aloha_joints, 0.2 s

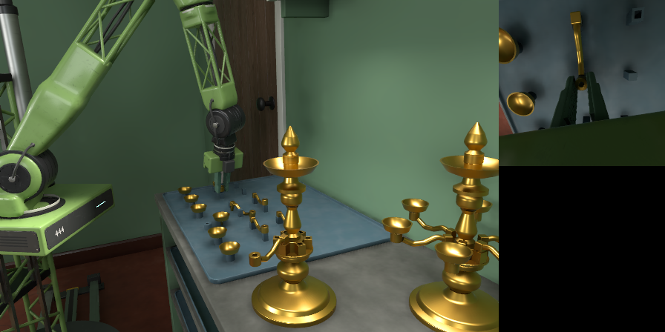R joints -19 34 135 41 21 -151, 549 229 785, -16 20 -97, 77 64 0, 17. Torso joints 538. Base. Camera 840 -899 1170, -17 95 -25, 99 16 -5
[-0.332, 0.598, 2.354, 0.719, 0.370, -2.628, 0.16, 0.538, 0.000, 0.000, 0.000]

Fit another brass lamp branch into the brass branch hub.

[-0.329, 0.560, 2.343, 0.646, 0.408, -2.552, 0.07, 0.538, 0.000, 0.000, 0.000]
